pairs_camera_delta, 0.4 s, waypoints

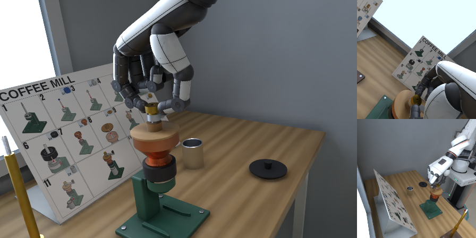R -41 -9 488, 7 93 35, -85 -13 52, 9, tips 23 43 155, 26 85 156, 9 63 99, -14 59 88, -31 58 79. Base. Camera 1168, -8 -93 -35

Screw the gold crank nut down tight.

position x=-1 y=+0 z=-1 rotation rx=+0.0 ry=+0.0 rz=+0.0 grip=+7 thumb thumb_x=-1 thumb_y=-4 thumb_z=+0 index index_x=+3 index_y=+5 index_z=+0 middle middle_x=+0 middle_y=+0 middle_z=-1 ring ring_x=+0 ring_y=+0 ring_z=+0 little little_x=+0 little_y=+0 little_z=+0 | base forward=+0 left=+0 turn_left=+0.0
